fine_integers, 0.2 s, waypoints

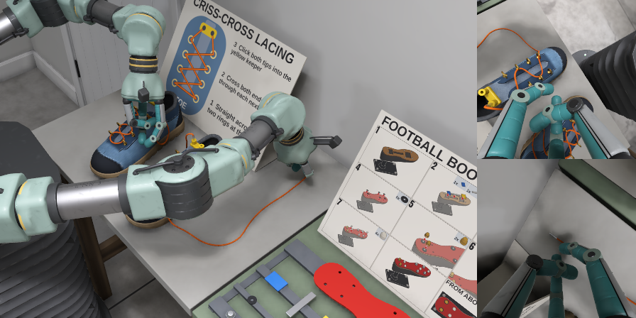R 719 -334 53, 41 8 -91, -89 -18 -42, 18, tips 0 24 115, 11 7 147, -12 7 147. L 417 -135 150, -33 -34 -88, -94 3 34, 21, tips 0 -28 101, 12 -7 147, -12 -7 147. Base. Camera 23 -1009 1000, 43 57 -70, 80 -60 0
71902,-33371,5275,-21538,17579,-3946,1798,0,2436,11502,1141,672,14676,-1162,661,14670,41692,-13506,14975,19042,-18478,-5,2129,0,-2803,10098,1193,-676,14674,-1231,-708,14695,0,0,0

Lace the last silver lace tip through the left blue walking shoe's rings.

72039,-33337,5090,-21563,17559,-3949,1779,0,2425,11507,1147,684,14673,-1167,673,14668,41699,-13516,14970,19042,-18479,-4,2099,0,-2803,10199,1238,-659,14625,-1247,-639,14642,2,0,-1
